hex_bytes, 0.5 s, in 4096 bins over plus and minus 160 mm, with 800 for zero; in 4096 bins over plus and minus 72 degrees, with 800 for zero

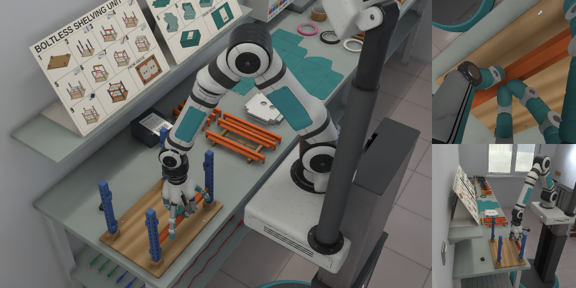R -92 1295 1024, 7 100 -5, -81 9 57, 7, tips 0 -12 146, 90 -29 145, 6 9 145, -6 10 145, -89 -29 145. Base. Camera 1417, 1 70 72, 100 -1 0

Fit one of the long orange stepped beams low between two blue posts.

80080A89C800800800ECD8008008008008008008008008007F17FE80C800800800800800800
